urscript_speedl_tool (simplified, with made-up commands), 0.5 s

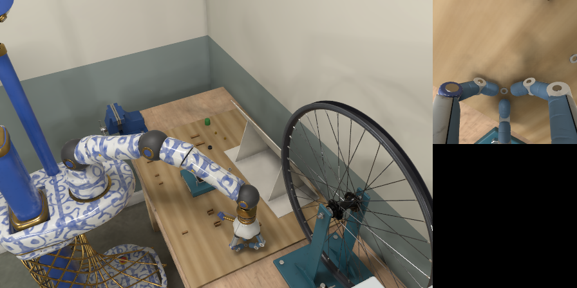R 55 1124 745, -1 100 0, 81 1 59, 21, tips 0 -19 132, 16 9 133, -17 9 133. Base. Camera 1140, -3 66 75, 100 4 0

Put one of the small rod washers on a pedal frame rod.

speedl(in_tool([0.000, 0.000, 0.006, 0.00, 0.00, 0.00]), a=5)
rq_move(216)
set_thumb([0.000, 0.000, 0.000])
set_index([0.000, 0.000, 0.000])
set_middle([0.000, 0.000, 0.000])
set_base([0.000, 0.000, 0.000])
